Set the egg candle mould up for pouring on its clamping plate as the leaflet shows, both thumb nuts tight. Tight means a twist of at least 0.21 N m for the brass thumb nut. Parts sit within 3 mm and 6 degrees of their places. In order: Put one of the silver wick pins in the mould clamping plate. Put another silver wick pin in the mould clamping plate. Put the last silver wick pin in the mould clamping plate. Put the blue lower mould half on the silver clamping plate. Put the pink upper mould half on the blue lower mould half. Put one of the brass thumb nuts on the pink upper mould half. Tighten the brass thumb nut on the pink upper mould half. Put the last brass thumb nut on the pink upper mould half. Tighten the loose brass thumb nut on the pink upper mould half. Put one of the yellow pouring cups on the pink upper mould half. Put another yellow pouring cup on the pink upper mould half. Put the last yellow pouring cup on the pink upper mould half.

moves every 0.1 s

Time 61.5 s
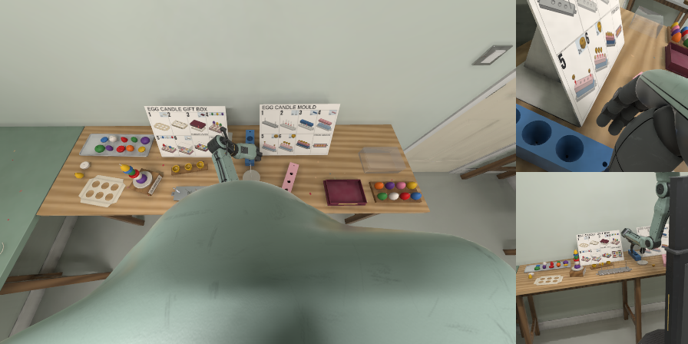C564 R485704380499595530600500502065t519514649i527598650m505598650r484599645e484653278

R500500500500501500500
hold
hold
R500501500
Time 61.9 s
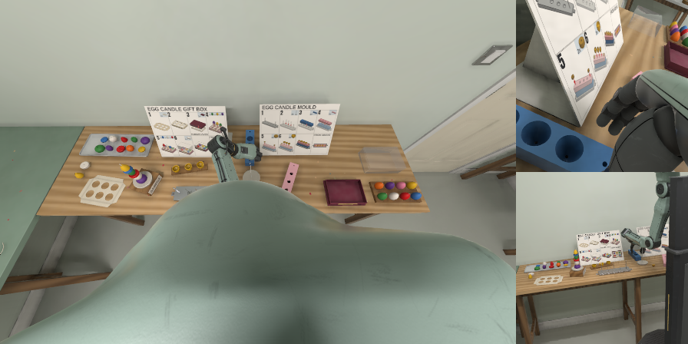C564 R485704380500595530600500501065t519514649i527598650m505598650r484599645e484653278

R500503499
R501505499
R501506499
R501505499
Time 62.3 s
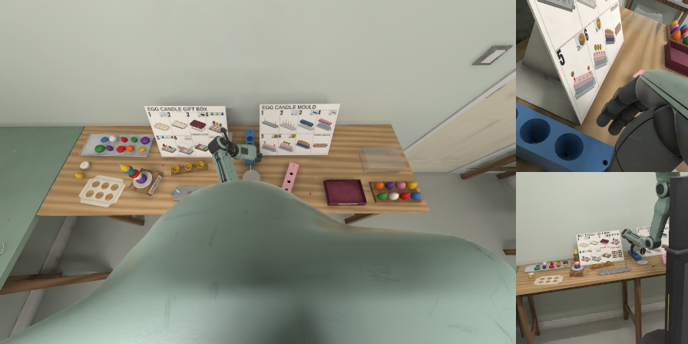C564 R486706380500596530600500501065t519514649i527598650m505598650r484599645e484653278

R500505499
R500505500
R500506500
R500506500
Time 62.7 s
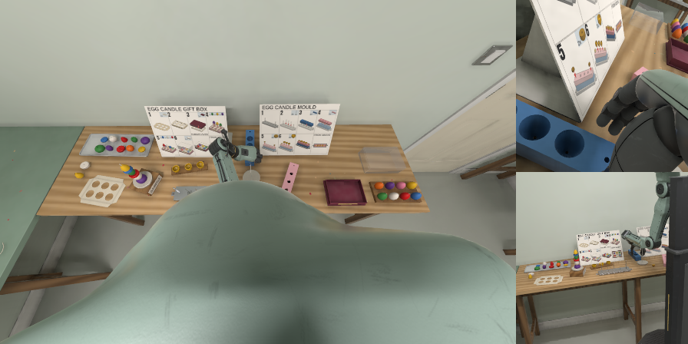C564 R486708380500595530600500501065t519514649i527598650m505598650r484599645e484653278

R500505499
R500505499
R500505500
R500505500
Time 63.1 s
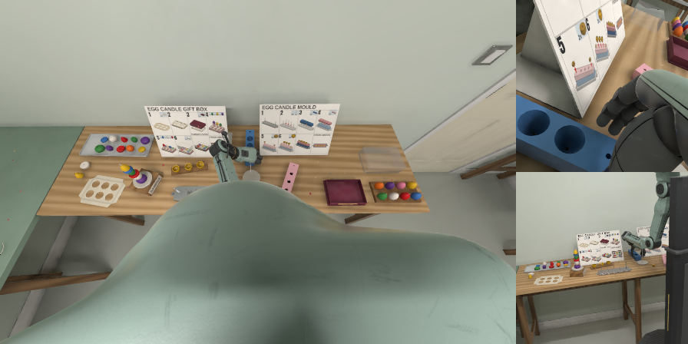C564 R486711380500595530600500501065t519514649i527598650m505598650r484599645e484653277

R500506500
R500506500499500500500
R500505500
R500505500
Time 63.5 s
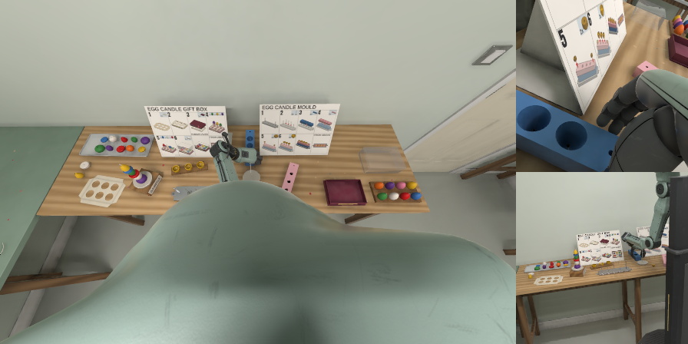C564 R486713380500596529600500501065t519514649i527598650m505598650r484599645e484653278

R501506500
R500505500
R500504500
R500503500
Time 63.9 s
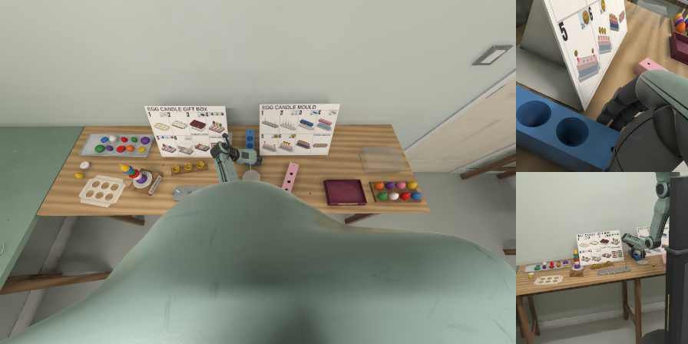C564 R486716380500596529600500501065t519514649i527598650m505598650r484599645e484653278

hold
hold
Rt500501500i500499500m500499500r500499500
Rt500505500i500495500m500495500r500495500
Rt500508500i500492500m500492500r500492500
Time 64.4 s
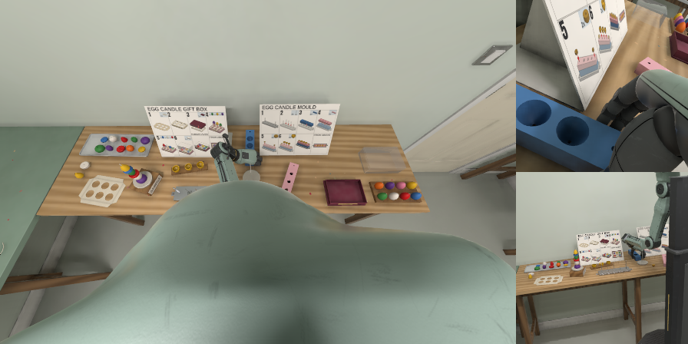C564 R486716380500596529600500501060t519516649i527595650m505596650r484596645e484653278

Rt500511500i500489500m500489500r500489500
Rt500511500i500489500m500489500r500489500
Rt500499500i500499500m500500499r500495500
Rt500509498i500497499m500500499r500499500
Rt501520496i500493498m500498498r500498499
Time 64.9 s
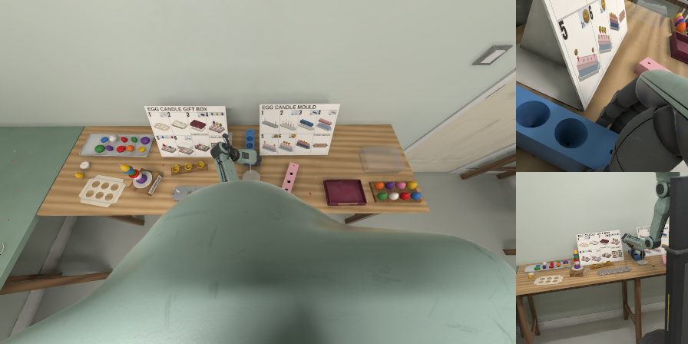C564 R486716380500596529600500501051t520520649i527590650m505590649r484588646e484653278

Rt502528494i500488497m500494498r500497499
R496500500500502500500t501525495
R491499500500504500500t501526495i500486498m500492499
R485499500500506500500
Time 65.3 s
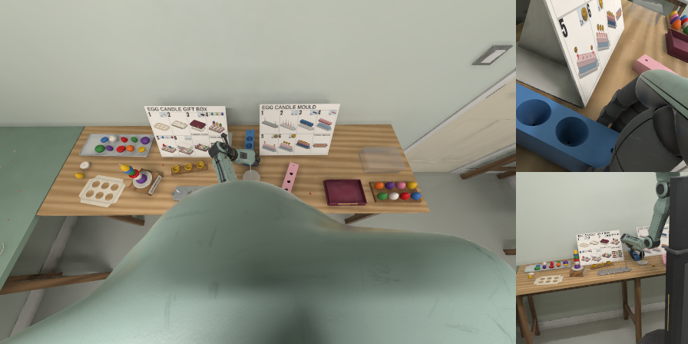C564 R483716379501596529600500497048t520522649i527590650m505590649r484589645e483652280

R479499500500508500500
R476499501500509500500i499485497
R477500501500509500500
R482500501500507500500
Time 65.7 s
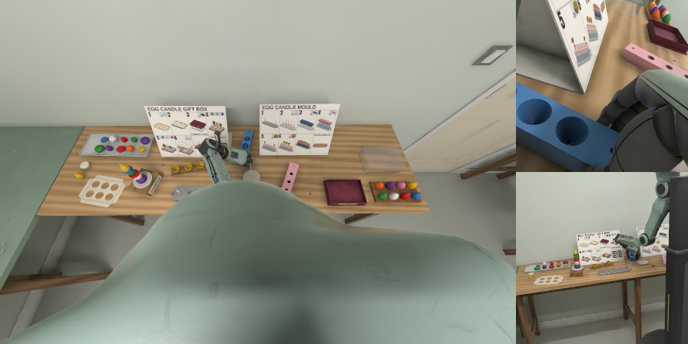C564 R474716380506596529599499483048t521522649i527590650m505589650r483588645e477648287

R488499500500504500500t500520496i500488498m501493498r501497500
R493499500500502501500t500508499i500495500m500498500r500499500
Rt499500500i501500500m500501500r500501500
R500498501t499500500i500501500
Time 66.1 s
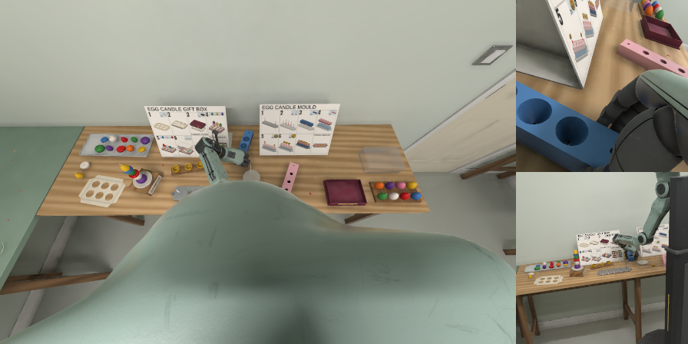C564 R471716380506596529598500480051t521521649i527591650m505590650r483589646e474647290

Ri500500499
R500496500t500501500
R500492500t500499500i500501500m500502500r500502500
R500486500t500495500i500505501m500506500r500506500
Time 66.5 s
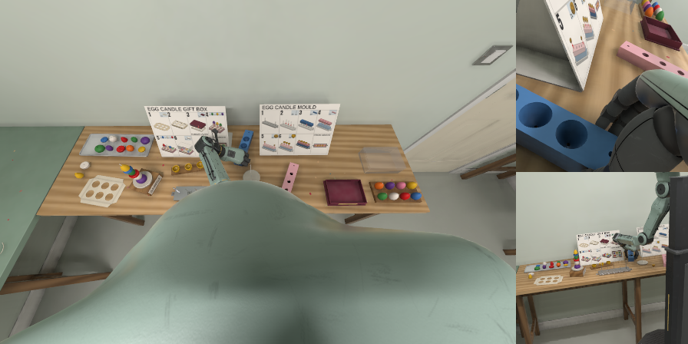C564 R471713380506596529598500481053t520520649i527592650m505592650r483590645e474647289

R501482499t500491499i500510500m500509499r500510500
R501482499t499490500i500510500m501509500r500511500
R500486500t499494500i500506500
R500493500i500501500
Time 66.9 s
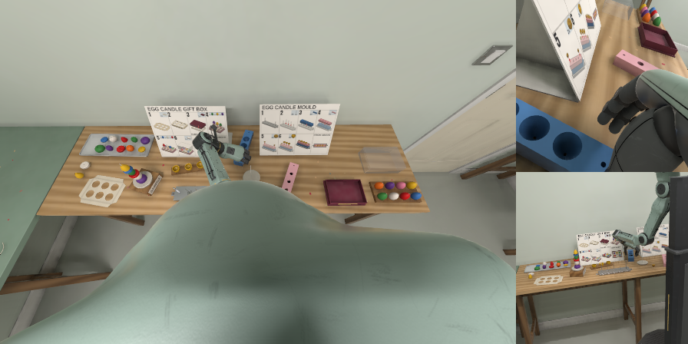C564 R471706380506596529598500481073t520510649i527603650m505601650r483602646e475648288

R500498500
R500500500t500501500
hold
Rt500499500i500502500m500502500r500502500
R500496500499498500500t500495500i500505500m500505500r500505500
R501491501499495500500
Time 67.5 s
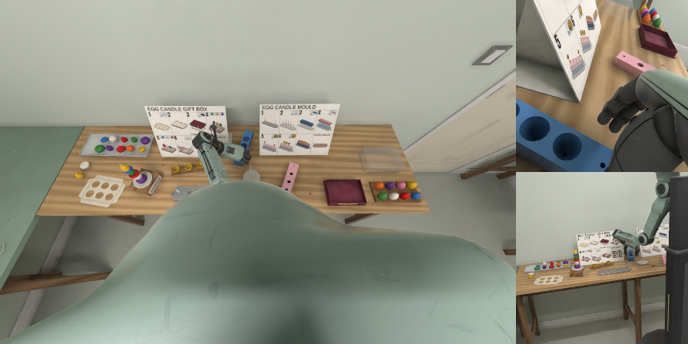C564 R471705380506596528598500482075t519509649i527603650m505603650r483604646e475648288

R501489502500492500500
R501490503500489500500
R502490504499485500500
R502491504498483500500
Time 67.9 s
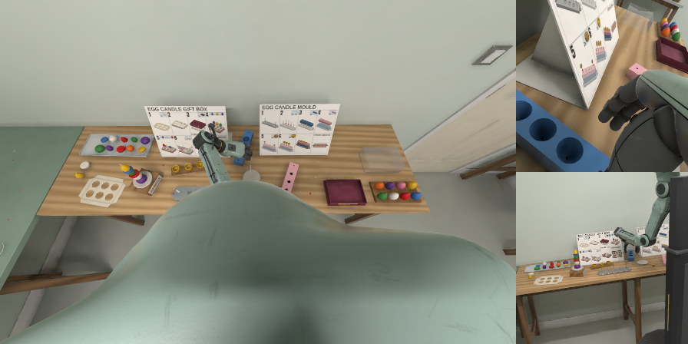C564 R472701381501596528600500499081t519506649i527606650m505606650r483607645e478650284

R502491505499482500500
R502492504499482500500
R502492504499482500500
R502493505499482500500
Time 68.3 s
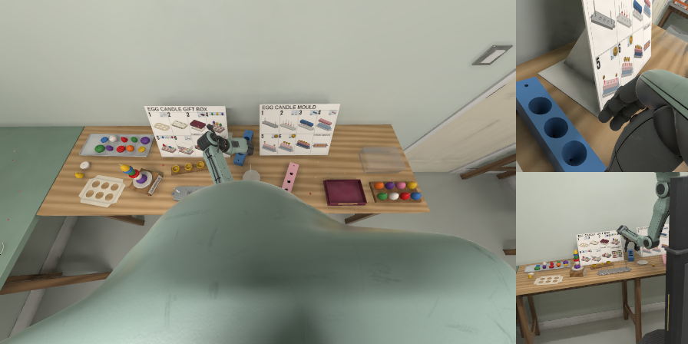C564 R472697383493597524596500527082t519506649i527606650m505606650r483607645e482653279

R502494505499482499500
R502494505499482499500
R502494505499482500500
R502495505499482500500
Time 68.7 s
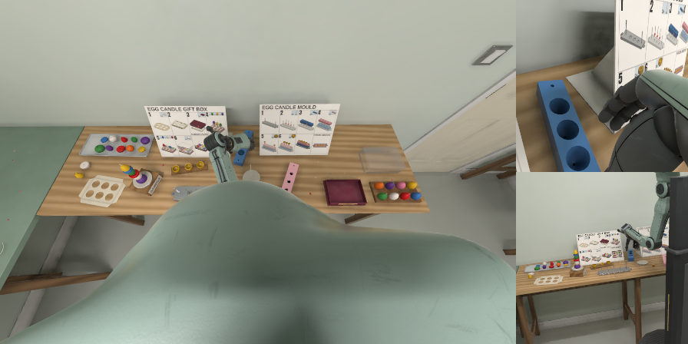C564 R473694385488597519585500553082t519506649i527606650m505606650r483607645e485654275

R501494505499481499500
R501494505499482499500
R501496504499482499500
R502496505500482499500
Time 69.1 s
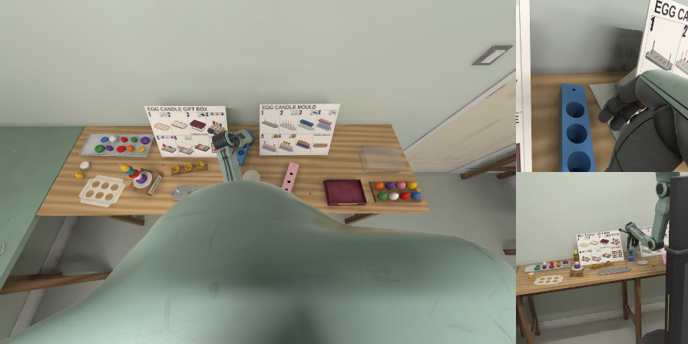C564 R473692387485598513567500575082t519506649i527606650m505606650r483607645e488655273

R502495505500482499500
R501495505499482499500
R501496505499482499500
R501496505500482499500
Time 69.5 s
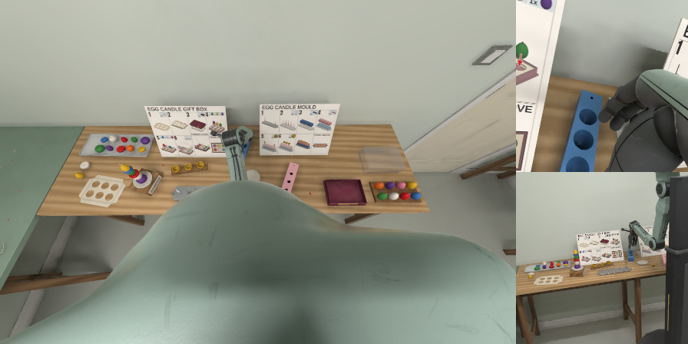C564 R473690389484598507543500590082t519506649i527606650m505606650r483607645e490655274

R502496505500482499500
R502497505499482499500
R501497505499482499500
R501497505500482498500
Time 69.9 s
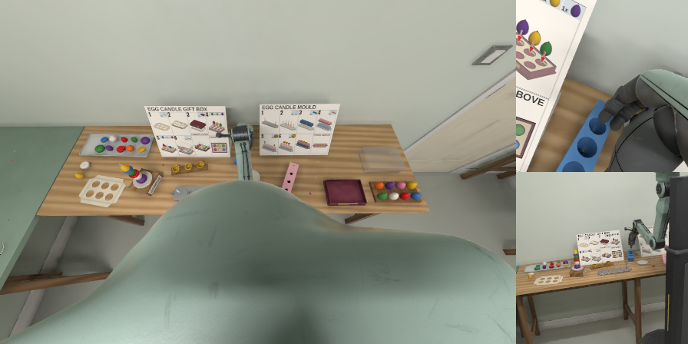C564 R474689391485599502516501599082t519506649i527606650m505606650r483607645e492654277

R501497505500482498500
R500497504500482499500
R501498504500482499500
R501498505500482498500
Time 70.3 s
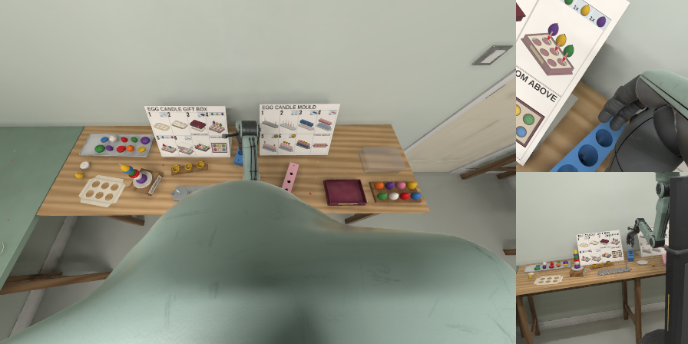C564 R474688393487599498487501599082t519506649i527606650m505606650r483607645e494653282

R501498505500482498500
R501498505501482499500
R501499504501482499500
R501499504501482499500
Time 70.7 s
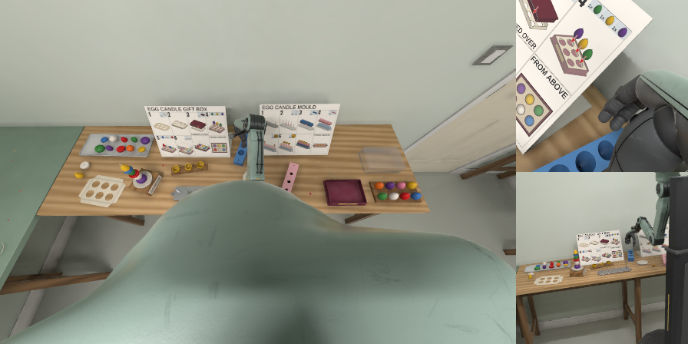C564 R475687395491600496460500592082t519506649i527606650m505606650r483607645e496650288

R501500504501482499500
R500501504501482498500
R501501504501482498500
R501501504501482499500
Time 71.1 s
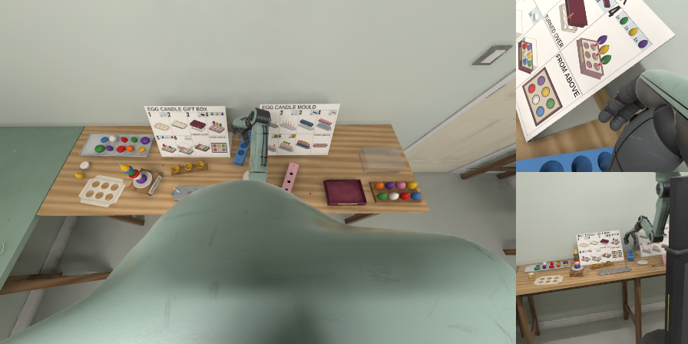C564 R475687397495600495436500577082t519506649i527606650m505606650r483607645e498647295

R501503505501482499500
R501504504501482499500
R501505504501482499500
R501507504502482499500
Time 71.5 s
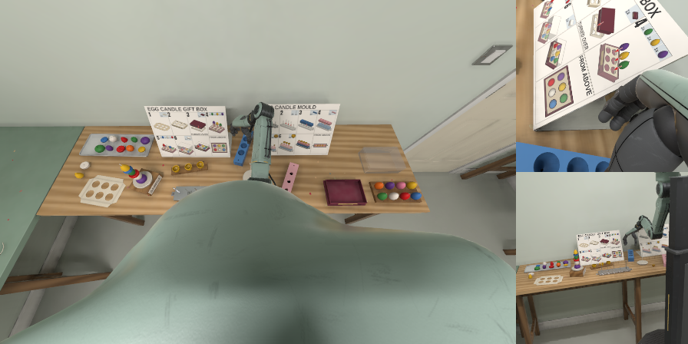C564 R476689399498600496417501555082t519506649i527606650m505606650r483607645e499642303

R501510504502483499500
R501512503501483499500
R500516503501486500500
R501520503502489500500
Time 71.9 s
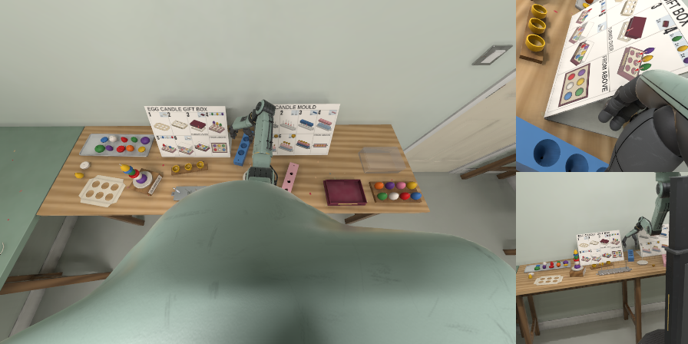C564 R476695400500600498406500533082t519506649i527606650m505606650r483607645e500636310

R501519501501493500500
R500514500500497500500
R500509500
hold
